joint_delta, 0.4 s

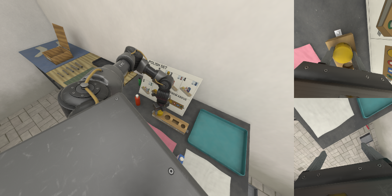R joints 107 51 -122 133 -69 -4 78, 383 -332 200, 0 0 -100, 100 0 0, 110. L joints 75 46 -108 110 -67 -19 49, 420 311 50, 0 0 -100, 98 -22 0, 53. Torso joints 845. Base. Camera 97 60 715, 39 49 -78, 79 -62 0

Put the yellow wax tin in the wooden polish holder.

L499505501504504498497516 B500500500
